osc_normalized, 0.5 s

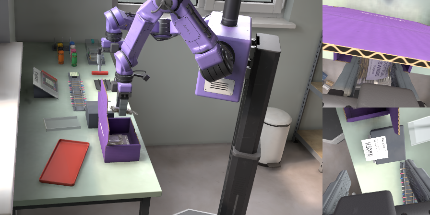R 496 -2 263, -3 6 -100, 91 41 0, 94. L 403 180 177, 2 1 -100, 41 -91 0, 53. Base. Camera 56 1720 1011, 11 -88 -46, -98 -18 11

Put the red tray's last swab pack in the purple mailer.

[0.000, 0.000, 0.000, 0.000, 0.000, 0.000, -1.00, 0.059, 0.038, -0.654, 0.006, -0.005, 0.002, -0.13, 0.000, 0.000, 0.000]
